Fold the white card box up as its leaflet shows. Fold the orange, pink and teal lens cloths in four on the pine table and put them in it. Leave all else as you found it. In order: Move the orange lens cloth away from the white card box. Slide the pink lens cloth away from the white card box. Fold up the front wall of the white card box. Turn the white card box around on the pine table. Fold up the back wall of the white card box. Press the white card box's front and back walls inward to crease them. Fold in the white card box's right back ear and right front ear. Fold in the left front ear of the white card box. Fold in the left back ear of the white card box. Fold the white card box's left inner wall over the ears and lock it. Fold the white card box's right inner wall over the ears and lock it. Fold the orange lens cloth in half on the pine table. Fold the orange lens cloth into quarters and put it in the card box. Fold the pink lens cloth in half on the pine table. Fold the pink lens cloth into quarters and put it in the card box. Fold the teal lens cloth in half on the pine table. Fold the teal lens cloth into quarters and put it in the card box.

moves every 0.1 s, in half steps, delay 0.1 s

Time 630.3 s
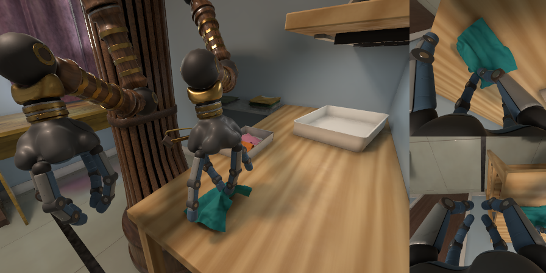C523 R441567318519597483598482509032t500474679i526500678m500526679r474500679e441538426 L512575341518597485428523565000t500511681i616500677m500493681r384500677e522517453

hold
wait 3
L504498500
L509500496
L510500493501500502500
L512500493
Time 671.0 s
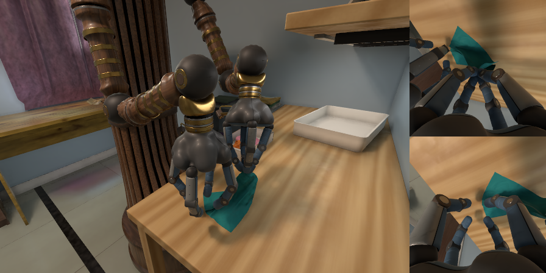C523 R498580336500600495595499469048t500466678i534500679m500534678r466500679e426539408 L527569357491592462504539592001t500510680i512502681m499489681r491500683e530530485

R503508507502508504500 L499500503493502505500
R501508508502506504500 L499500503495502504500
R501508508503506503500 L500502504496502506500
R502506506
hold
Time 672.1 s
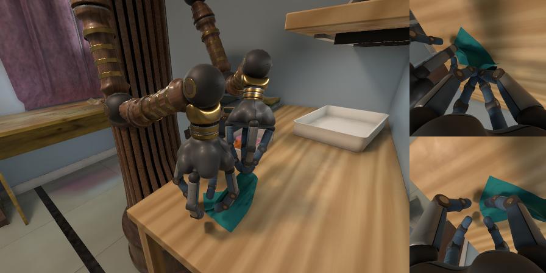C523 R499584338497600498593502463048t500466678i534500679m500534678r466500679e427539408 L527570357485590458504543590001t500510680i512502681m499489681r491500683e529531488

R500508504
R500510504
R499510503
R499508503
R499506503
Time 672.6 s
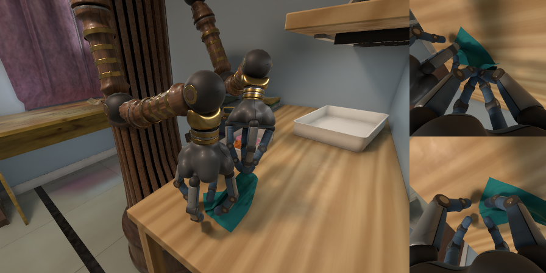C523 R499587338497600499593502462048t500466678i534500679m500534678r466500679e426539409 L527570357485590458504543590001t500510680i512502681m499489681r491500683e529531488

R499506503
R499506503500502500500
hold
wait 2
R499500503
R499502503
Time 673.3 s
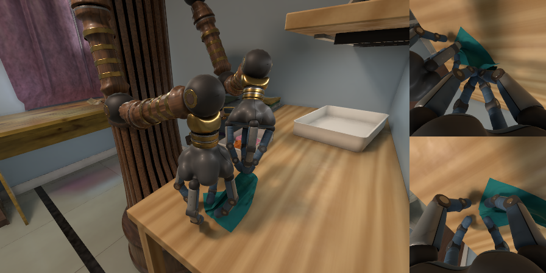C523 R499588338497600499592502461048t500466678i534500679m500534678r466500679e426539409 L527570357485590458504543590001t500510680i512502681m499489681r491500683e529531488

R499504503
R499506503
R501506502
R498508501
R498506501
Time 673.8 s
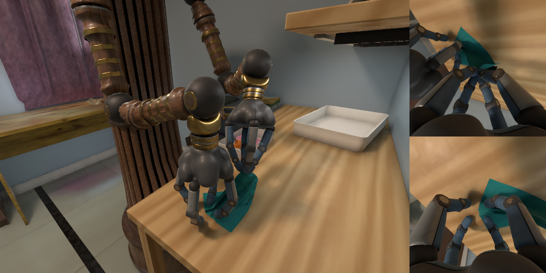C523 R499589338497600499592502462048t500466678i533499678m500533678r466500679e426539409 L527570357485590458504543590001t500510680i512502681m499489681r491500683e529531488

Ri501501501m501500501
L500498500
hold
hold
Rm500501501
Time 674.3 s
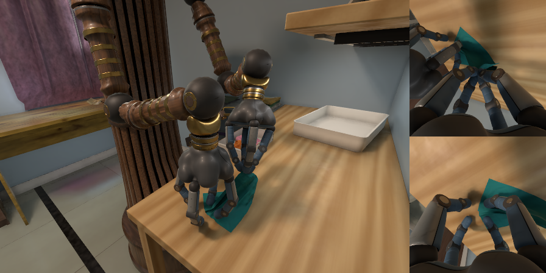C523 R499589338498600499592502462047t500466678i533499678m500533679r466500679e426539409 L527570357485590458504543590001t500510680i512502681m499489681r491500683e529531488

Ri502501502m500502502
Ri502502502
Rt500504501i497501501m500496501r505500500
R500506504i496501500m500495500
R502506504t500505500i495500500m500494500r505500500
R502506504t500506500i496500500m500495500r505500500
R502504504t500506500i496500501m500496501r505500500
R502504506t500505500i497500501m500496501r505500500
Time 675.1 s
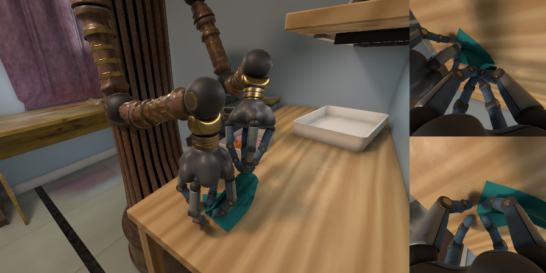C523 R500589338497600499592502462032t500473679i526499678m500525678r472500679e426539409 L527570357485590458504543590001t500510680i512502681m499489681r491500683e529531488

R502504506t500506500i497501501m500496501r505500500
R502504504t500506500i496501501m501496501r505500500
R503504503t500506500i496501501m501496501r506500500
R503504503t500506500i496501501m501496501r506500500
R502504504t500506500i496501501m501496501r506500500
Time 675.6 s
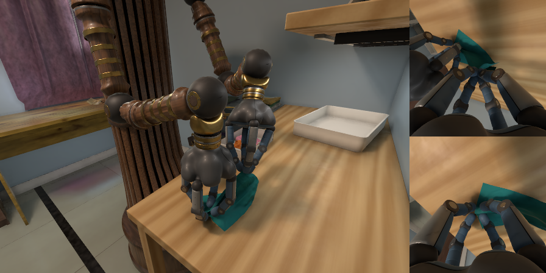C523 R501589339497600499592502461015t500482679i519499678m499517679r480500679e427539408 L527570357485590458504543590001t500510680i512502681m499489681r491500683e529531488

R502504506t500506499i496501500m501496500r506500499
Rt500506499i496501500m501495500r506500499
R502504504t500505499i496501500m501495500r506500499
R502504504t500505500i496501501
R504504505t500506499i495501500m501500500r507500499
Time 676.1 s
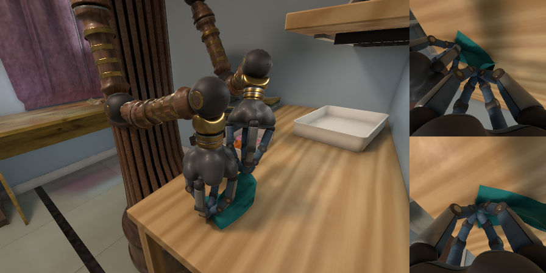C523 R502589339497600499592502461003t500489680i514498679m499511679r486499680e427539408 L527570357485590458504543590001t500510680i512502681m499489681r491500683e529531488

R504506505t500507499i499502500r508501499
R504506505t500508500r508501498
Ri497501499m502497499r509501500
R502506504t500509494i488500494m501488494r513500493
R502506504t500514490i480499490m501480490r520499488
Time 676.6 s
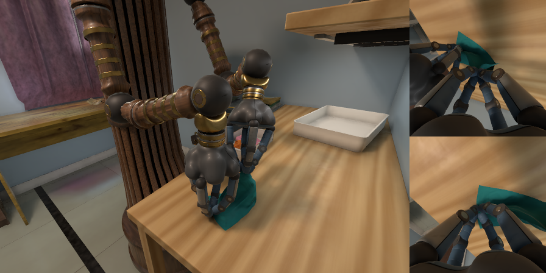C523 R502588340497600498592502461002t500492683i514501681m499514680r489501683e427539408 L527570357485590458504543590001t500510680i512502681m499489681r491500683e529531487

R500506504t500518488i476500486m501476487r524499483
Ri477501487
hold
hold
R499504503
hold
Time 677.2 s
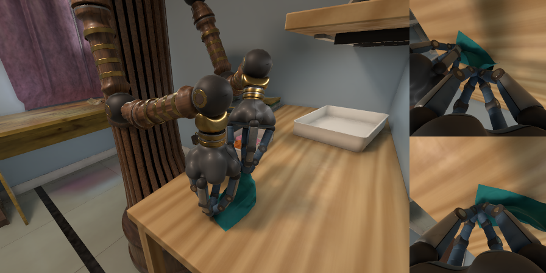C523 R503589340497600498592502461000t500492681i512499680m498511680r489501681e427539408 L527570357485590458504543590001t500510680i512502681m499489681r491500683e529531488

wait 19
R497500503499498498500
R496498502
R496494500499496498500 L498498501499502498500
R497490499498496496500 L498498501501502497500
R497486499498496496500
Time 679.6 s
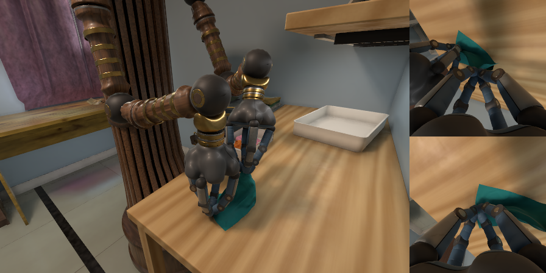C523 R502588340498600498593501464000t500492681i512499681m499511680r489501681e427539409 L527570357486590458505543590001t500510680i512502681m499489681r491500683e529531487

R495486498498496496500
R495484498498494496500 L499498503502500499500
R494484496498492494500 L498498501503498497500
R495484493496490495500 L498498501505496496500
R495482493496490495500 L498498501507496495500
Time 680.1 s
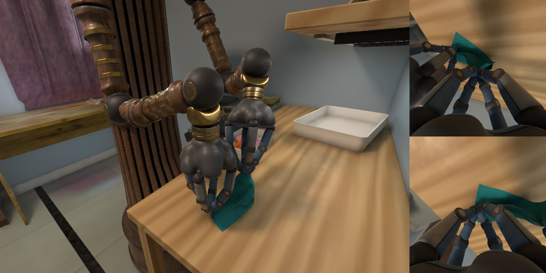C523 R501584338503600496595496469000t500492681i512499681m499511680r489501682e425540410 L527570357488591460505541591001t500510680i512502681m499489681r491500683e530530486

R492482492497490497500 L500496500506496493500
R492482491495490498500 L498496501506496493500
R493482488494490496500 L496496502507496495500
R494482487496490495500 L498496501507496495500
R495480489496488495500 L498496501508496492500
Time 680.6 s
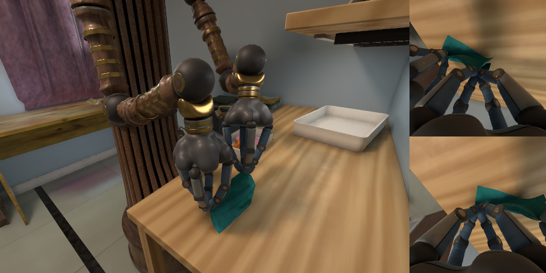C523 R500580335507599492597492479000t500492681i512499681m499511681r489501682e424540411 L527569356494594465503535594001t500510680i512502681m499489681r491500683e531528482

R496480491494488496500 L498496501508496492500
R496482491494490496500 L498498501508496492500
R498482490494490496500 L496498502508496492500
R498482490496488495500 L496496502507496491500
R499482492497488497500 L498496501509496490500
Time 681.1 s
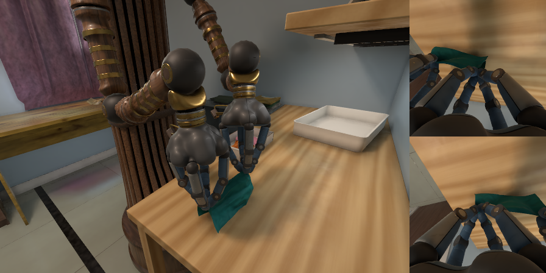C523 R499575331512599488599487490000t500492681i512499681m499512681r489501682e423540411 L527569356502596472502528596001t500510680i512502681m499489681r491500683e533526477

R499484492497490497500 L498496501508496492500
R499484494497490497500 L499494503508496492500
R499486494497492497500 L499496503506496493500
R500486496497492497500 L498496501506496493500
R500488496497492497500 L498496501506498493500
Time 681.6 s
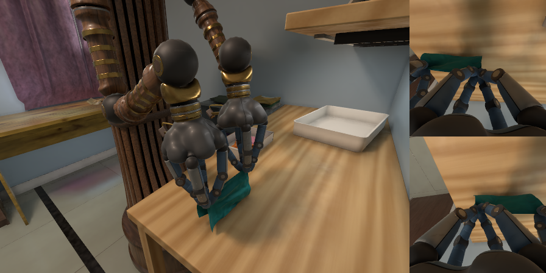C523 R499571329516598487599484500000t500492681i512499681m499512681r489502682e423540410 L527569356510597479500521598001t500510680i512502681m499489681r491500683e534523471

R500490496497494497500 L499496503504498494500
R500492500
hold
hold
hold
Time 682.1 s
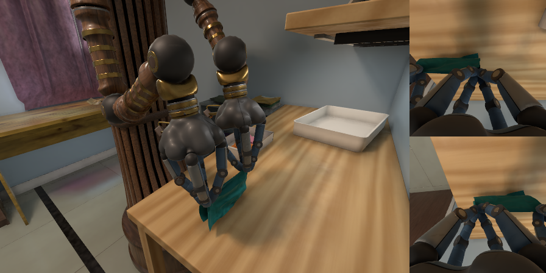C523 R499569328518597486598483503000t500492681i512499681m499512681r489502682e423540410 L527568356514597481500519598001t500509680i512502681m499489681r491500683e534522470

hold
hold
hold
hold
hold
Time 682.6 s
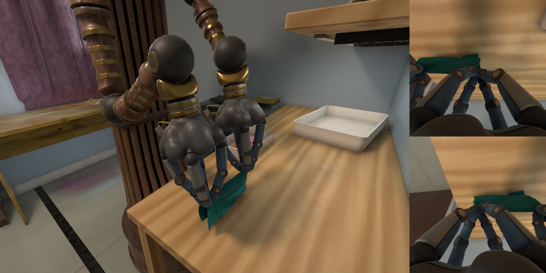C523 R499569328518597486598483503000t500492681i512499681m499512681r489502682e423540410 L527568356514597481500519598001t500509680i512502681m499489681r490500683e534522470

hold
hold
hold
hold
hold
hold
hold
hold
hold
hold
hold
hold
hold
hold
hold
hold
hold
hold
hold
hold
hold
hold
hold
hold
hold
hold
hold
hold
hold
hold
Lr526500485
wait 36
R499500503497498499500 L497500503498498496500
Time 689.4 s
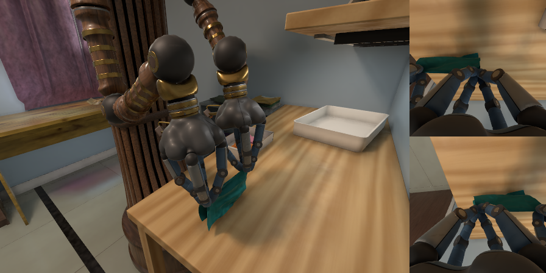C523 R499569328518597486598483503000t500492681i512499681m499512681r489502682e423540410 L527568356514597481500519598000t500509679i512502681m499489681r490500683e534522470

R497500503497498497500 L494502507498498494500
R498502505493498494500 L492502508497498493500
R496502506493498494500 L494502507495498493500
R496502506493498494500 L492504508495498493500
R496502506492498492500 L493504509496496491500
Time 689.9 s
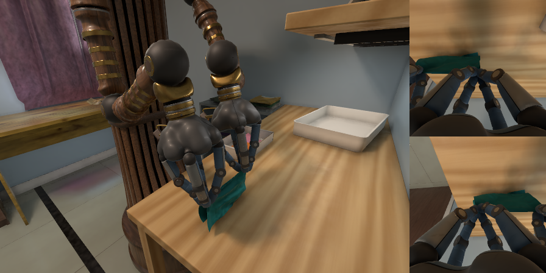C523 R499570328522596481597479506000t500492681i512499681m499512681r489502682e420541415 L525569357520596478499522597000t500509679i512502681m499489681r490500683e532525472

R494506507491498493500 L493506509495496489500
R494504507491498493500 L491506510493496490500
R495504509492500492500 L491506510494498492500
R493504509492500492500 L491506510495498493500
R491508508493500494500 L491508510495500493500
